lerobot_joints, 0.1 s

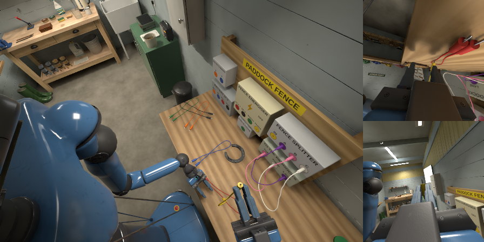R joints 13 0 138 109 -73 -45, 385 -79 562, 17 89 43, 98 -18 0, 11. L joints 0 -21 102 56 -73 91, 344 40 50, 21 -79 -57, 97 26 0, 42. Torso joints 803. Base. Camera 277 -117 1024, 12 55 -83, 89 -42 -15
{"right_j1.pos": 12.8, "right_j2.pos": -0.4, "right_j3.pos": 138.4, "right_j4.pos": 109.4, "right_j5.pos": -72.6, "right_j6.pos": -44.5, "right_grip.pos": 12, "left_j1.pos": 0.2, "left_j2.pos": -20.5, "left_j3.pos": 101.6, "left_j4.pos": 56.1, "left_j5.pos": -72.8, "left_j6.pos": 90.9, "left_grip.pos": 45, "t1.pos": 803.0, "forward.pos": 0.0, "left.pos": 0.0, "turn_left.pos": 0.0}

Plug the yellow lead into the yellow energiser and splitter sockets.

{"right_j1.pos": 12.8, "right_j2.pos": -0.1, "right_j3.pos": 138.7, "right_j4.pos": 109.2, "right_j5.pos": -72.3, "right_j6.pos": -44.0, "right_grip.pos": 1, "left_j1.pos": -0.4, "left_j2.pos": -20.3, "left_j3.pos": 100.9, "left_j4.pos": 56.1, "left_j5.pos": -72.2, "left_j6.pos": 90.5, "left_grip.pos": 45, "t1.pos": 803.0, "forward.pos": 0.1, "left.pos": 0.0, "turn_left.pos": 0.0}
